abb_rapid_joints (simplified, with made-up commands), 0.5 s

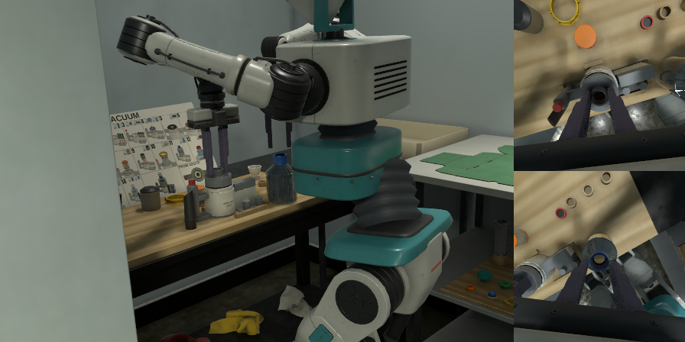R joints 113 35 -99 129 -72 82 -37, 309 -103 186, 0 0 -100, -79 -62 0, 40. L joints 114 24 -112 111 107 -72 57, 390 72 144, 0 0 -100, -38 -93 0, 30. Torso joints 295. Base. Camera -576 1148 512, 59 -76 -25, -80 -60 -6
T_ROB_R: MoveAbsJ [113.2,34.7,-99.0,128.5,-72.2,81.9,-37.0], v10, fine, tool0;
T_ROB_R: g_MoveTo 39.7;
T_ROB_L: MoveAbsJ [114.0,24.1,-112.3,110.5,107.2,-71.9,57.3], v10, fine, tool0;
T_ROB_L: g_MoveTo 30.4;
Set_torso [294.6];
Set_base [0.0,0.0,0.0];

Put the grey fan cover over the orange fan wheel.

T_ROB_L: MoveAbsJ [112.1,23.2,-115.1,110.9,104.3,-68.5,58.3], v60, fine, tool0;
T_ROB_L: g_MoveTo 20.9;
Set_base [-0.2,0.0,0.0];
